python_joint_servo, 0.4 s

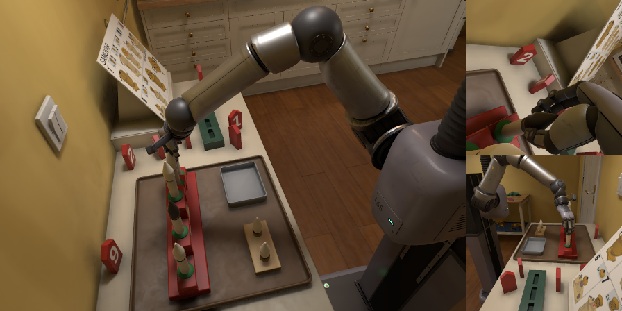R joints 148 3 -9 93 -45 -43 89, 545 -306 140, 0 0 -100, 39 -92 0, 15, tips 13 24 104, 21 52 106, 5 51 105, -8 33 52. Torso joints 689. Base. Camera 471 297 666, -10 -72 -68, -98 20 -6
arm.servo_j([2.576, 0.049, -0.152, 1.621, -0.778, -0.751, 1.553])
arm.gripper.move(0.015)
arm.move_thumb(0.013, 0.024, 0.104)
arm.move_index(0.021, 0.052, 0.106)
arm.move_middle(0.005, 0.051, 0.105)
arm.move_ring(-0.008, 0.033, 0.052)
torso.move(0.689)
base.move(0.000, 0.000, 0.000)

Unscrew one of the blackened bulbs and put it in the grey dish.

arm.servo_j([2.765, 0.627, 0.013, 1.761, -1.083, -0.463, 0.588])
arm.gripper.move(0.000)
arm.move_thumb(0.014, 0.039, 0.100)
arm.move_index(0.019, 0.043, 0.103)
arm.move_middle(0.005, 0.045, 0.102)
arm.move_ring(-0.008, 0.034, 0.050)
